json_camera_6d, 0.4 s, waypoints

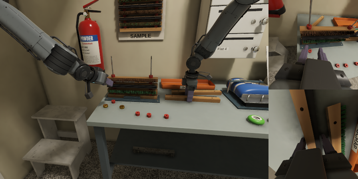R 319 45 815, 3 91 42, 17 -41 90, 57. L -139 -34 708, 34 21 92, 92 14 -37, 36. Base. Camera 402, -3 -91 -41
{"right": {"position": [0.319, 0.045, 0.815], "rotation": [-0.986, -0.044, 0.162, 0.165, -0.414, 0.895], "gripper": 0.057}, "left": {"position": [-0.139, -0.034, 0.708], "rotation": [0.203, -0.969, 0.141, 0.919, 0.139, -0.369], "gripper": 0.036}, "base": [0.000, 0.000, 0.000]}

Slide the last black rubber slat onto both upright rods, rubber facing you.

{"right": {"position": [0.318, 0.045, 0.815], "rotation": [-0.986, -0.044, 0.161, 0.165, -0.413, 0.895], "gripper": 0.029}, "left": {"position": [-0.139, -0.034, 0.709], "rotation": [0.204, -0.969, 0.141, 0.919, 0.139, -0.369], "gripper": 0.036}, "base": [0.000, 0.000, 0.000]}
